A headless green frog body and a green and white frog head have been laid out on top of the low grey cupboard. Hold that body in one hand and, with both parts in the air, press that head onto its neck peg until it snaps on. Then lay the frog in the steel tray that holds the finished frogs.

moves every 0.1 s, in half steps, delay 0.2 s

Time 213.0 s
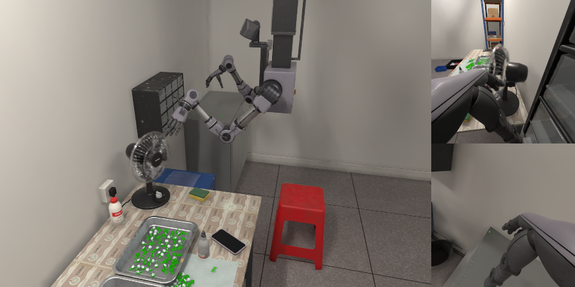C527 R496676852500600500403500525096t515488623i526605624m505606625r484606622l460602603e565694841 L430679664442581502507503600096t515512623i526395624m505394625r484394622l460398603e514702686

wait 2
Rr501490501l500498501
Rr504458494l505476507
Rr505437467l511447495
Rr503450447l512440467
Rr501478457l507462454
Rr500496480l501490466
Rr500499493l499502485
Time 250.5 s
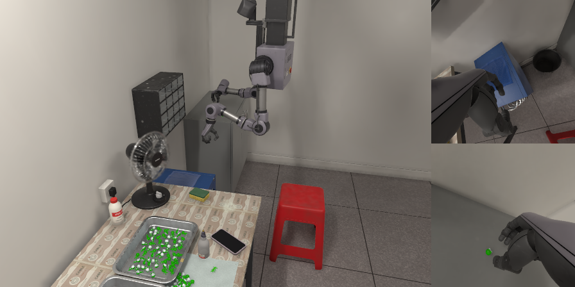C527 R497732926503599515441489580033t515523624i523571625m505571625r489540566l473538559e577687851 L491730718545588489589454500018t516476608i523431610m505456574r489460566l473462560e566696699

R503498501486520504500
R500498500490516502500
R500500500492510502500
R500500500
hold
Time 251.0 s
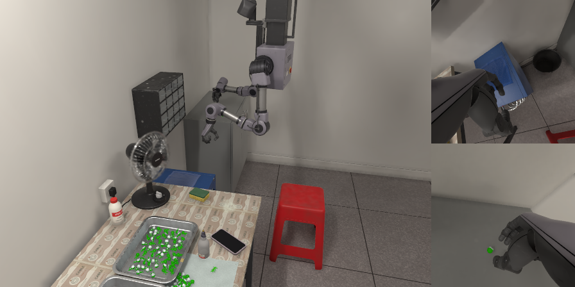C527 R498732926500600502458499591033t515523624i523571625m505571625r489540566l473538559e573685853 L491730718545588489589454500018t516476608i523431610m505456574r489460566l473462560e566696699

R500500500500500500500
hold
hold
R495512503
R490526507
R486530509
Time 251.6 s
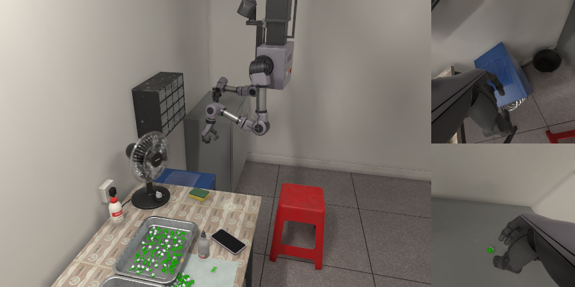C527 R498732926500600500459500591033t515523624i523571625m505571625r489540566l473538559e573684854 L491730718545588489589454500018t516476608i523431610m505456574r489460566l473462560e566696699

R488526508
R495526503
R498524501
R500522500
R500520500
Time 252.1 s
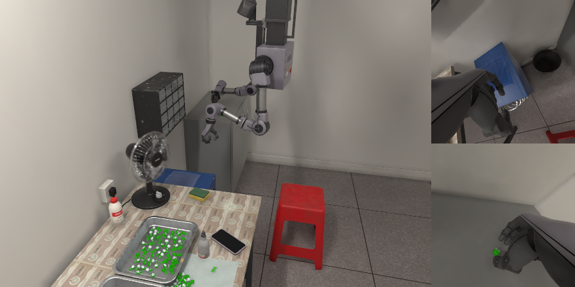C527 R495740928500600500459500591033t515523624i523571625m505571625r489540566l473538559e568682854 L491730718545588489589454500018t516476608i523431610m505456574r489460566l473462560e566696699

R500516500
R500512500
R500508500
R500508500
hold
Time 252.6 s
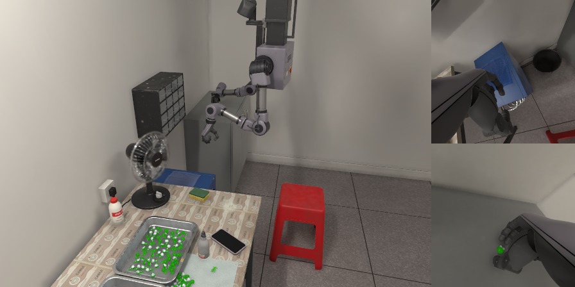C527 R495744928500600500459500591033t515523624i523571625m505571625r489540566l473538559e567682854 L491730718545588489589454500018t516476608i523431610m505456574r489460566l473462560e566696699

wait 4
R502500499i500499500
R503496501
Rt500501500
hold
R503502501i500501500
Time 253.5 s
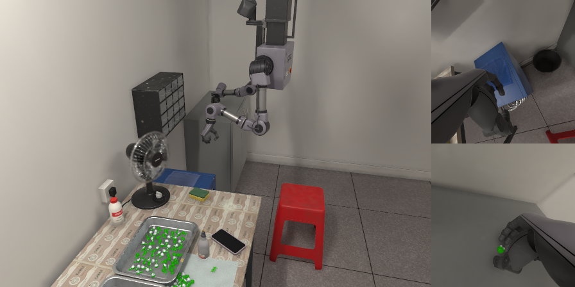C527 R495744928500600500459500591032t515523624i523570625m505571625r489540566l473538559e567682854 L491730718546588489589454500018t516476608i523431610m505456574r489460566l473462560e566696699

R503504501
Rt500499500
hold
hold
Rt500503500i500497500m500497500
Rt500505500i500495500m500495500
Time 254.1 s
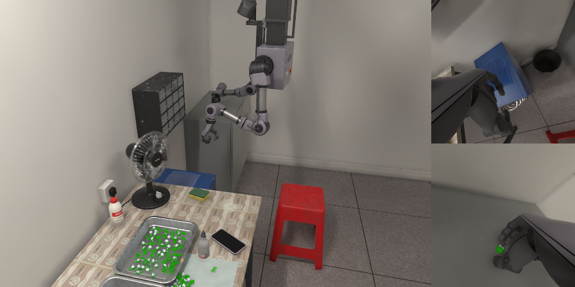C527 R496745928500600500459500591033t515523624i523571625m505571625r489540566l473538559e567682854 L491730718545588489589454500018t516476608i523431610m505456574r489460566l473462560e566696699

hold
Rt500504500i500495500m500495500
Rt500504500i500495500m500495500
Rt500504500i500495500m500495500
Rt500504500i500495500m500495500
Rt500504500i500495500m500495500
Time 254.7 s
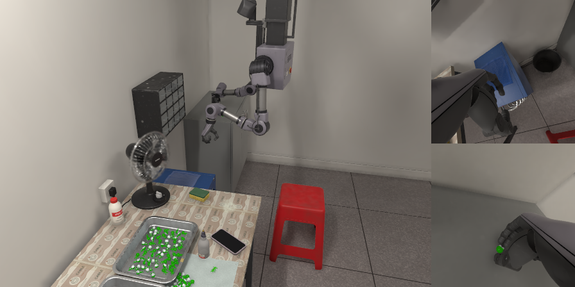C527 R496744928500600500459500591020t515529624i522564625m505564625r489540566l473538559e567682854 L491730718545588489589454500018t516476608i523431610m505456574r489460566l473462560e566696699

Rt500504500i499495500m500495500
Rt500505500i499494500m500495500
Rt500500499i500499500m500495500
Rt500500499i500500499m500495500
Rt501507498i500495498m500499499
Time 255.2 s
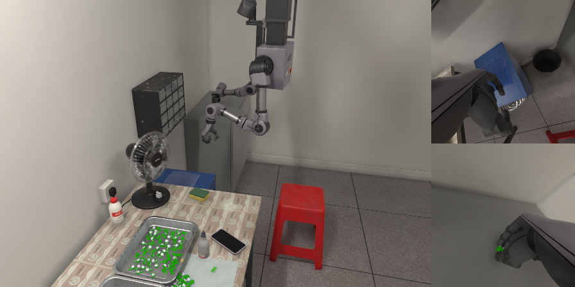C527 R495744928500600500459500591010t515533625i521558626m505556625r489540566l473538559e567682854 L491730718545588489589454500018t516476608i523431610m505456574r489460566l473462560e566696699

Rt501511498i499494499r500500498l500500498
Rt501510498r500500497
Rt501508499m500498499r500500497l500500497
Rr500500497
Rt501508498r500500497l500500498
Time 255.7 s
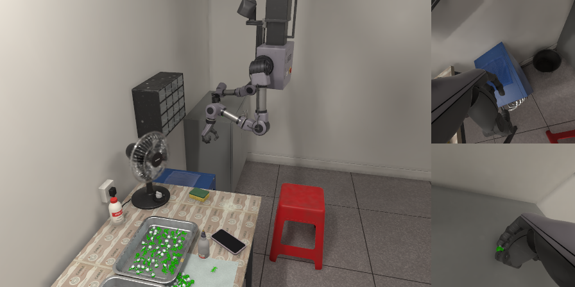C527 R495744928500600500459500591008t514533625i521557626m505556625r489540564l473538558e567682854 L491730718545588489589454500018t516476608i523431610m505456574r489460566l473462560e566696699

Rt502509497i499494497m500497498l500501498
R499500498r500501498
R499496498r500501498l500501498
R500490500l500501498
R501486502
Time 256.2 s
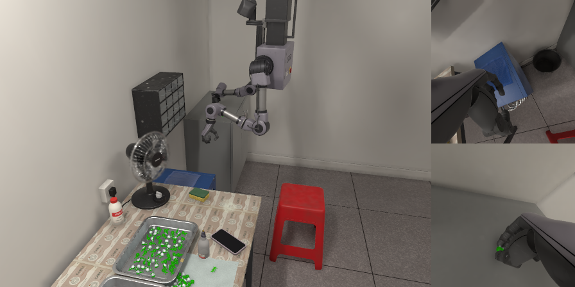C527 R495744928500600500459500591008t514533625i521557626m505555625r489540560l473539554e567682854 L491730718545588489589454500018t516476608i523431610m505456574r489460566l473462560e566696699

R500482500r500501499
R500480500
R500476500
R500472500
R500468500
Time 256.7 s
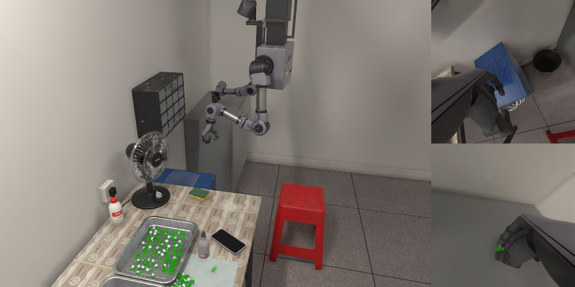C527 R495740928500600500459500591008t515533625i521557626m505555625r488542558l472539552e569682854 L491730718545588489589454500018t516476608i523431610m505456574r489460566l473462560e566696699

R498466501
R498466501
R498472501
R500482500
hold
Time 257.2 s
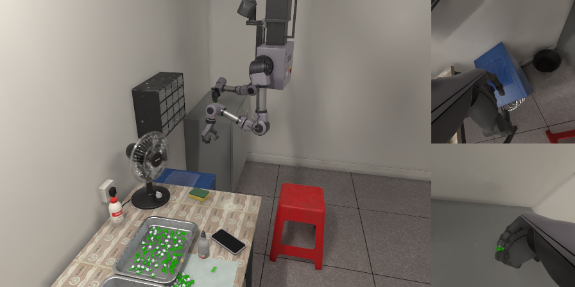C527 R495732928500600500459500591008t515533625i521557626m505555625r488542558l472539552e570682855 L491730718545588489589454500018t516476608i523431610m505456574r489460566l473462560e566696699

hold
R500500500
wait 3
B500500497
B500500492
B500500485
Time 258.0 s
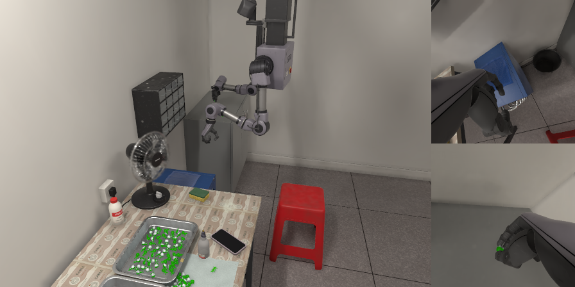C527 R496730928500600500459500591008t515533625i521557626m505555625r488542558l472539552e570682855 L491730718545588489589454500018t516476608i523431610m505456574r489460566l473462560e566696699

B500500479
B499500474
B499500468
B499500463
B500500457
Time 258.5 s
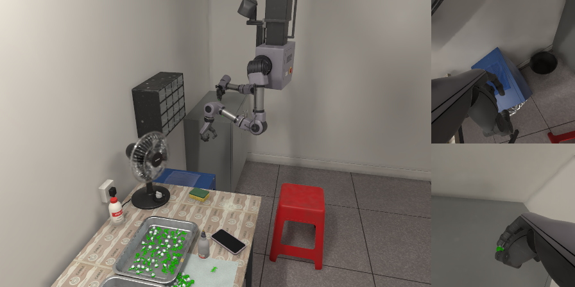C527 R508730935500600500466500594008t515533625i521557626m505555625r488542558l472539552e576682856 L488730726545588485589454493018t516476608i523431610m505456574r489460566l473462560e562696701

B500500451
B499500447
B499500443
B499500438
B499500433
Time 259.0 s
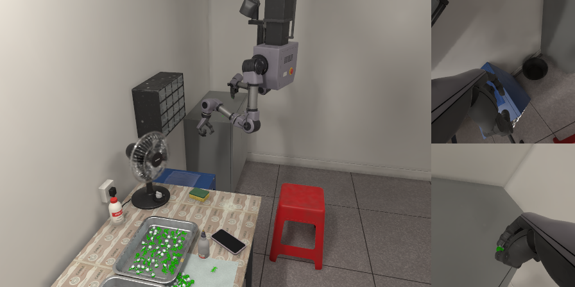C527 R540729947500600500483500599008t515533625i521557626m505555625r488542558l472539552e592682858 L483730745541588478586454477018t516476608i523431610m505456574r489460566l473462560e552696707

B499500430
B499499427
B499499424
B499500421
B499500420
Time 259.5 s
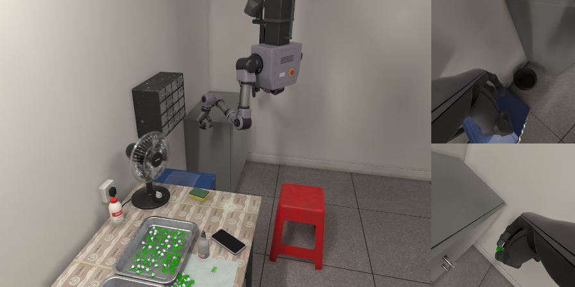C527 R590730954500600500509500600008t515533625i521557626m505555625r488542558l472539552e616682855 L483730774534588468577454456018t516476608i523431610m505456574r489460566l473462560e539696719

B499500418
B499500417
B499500415
B499500415
B499500415
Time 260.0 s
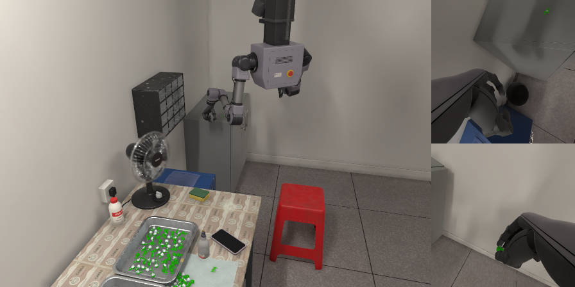C527 R649729946500600500539500592008t515533625i521557626m505555625r488542558l472539552e643682843 L491730807522588459560454434018t516476608i523431610m505456574r489460566l473462560e528696737

B498499416
B498499416
B499500418
B499500418
B499500419
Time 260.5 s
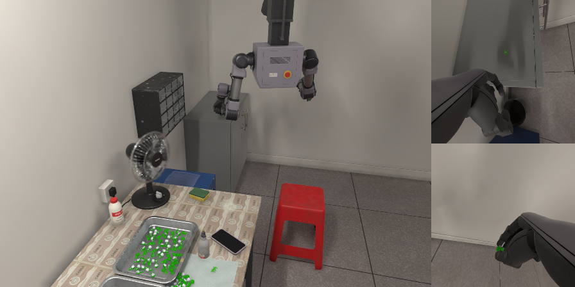C527 R704729918500600500566500575008t515533625i521557626m505555625r488542558l472539552e666682823 L511730836508588454536454419018t516476608i523431610m505456574r489460566l473462560e524696759

B499500422
B499500427
B499500429
B499500433
B499500436
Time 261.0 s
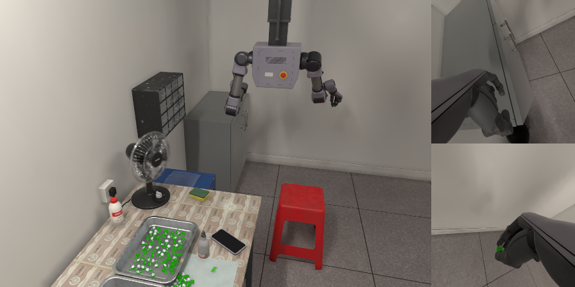C527 R745730879500600500585500552008t515533625i521557626m505555625r488542558l472539552e681682798 L536730857494588453511454412018t516476608i523431610m505456574r489460566l473462560e526696780

B499500440
B499500445
B500500450
B500499454
B500499459
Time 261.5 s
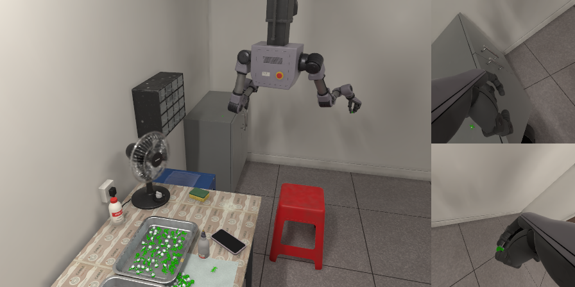C527 R767730841500600500595500531008t515533625i521557626m505555625r488542558l472539552e687682777 L559730868484588456490454412018t516476608i523431610m505456574r489460566l473462560e532696795

B499500466
B499500471
B500500477
B500500482
B500500488
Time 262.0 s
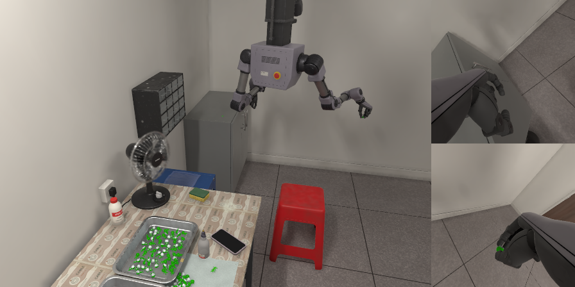C527 R776730817500600500598500518008t515533625i521557626m505555625r488542558l472539552e688682763 L574730871478588458478454414018t516476608i523431610m505456574r489460566l473462560e537696803

hold
hold
hold
hold
hold
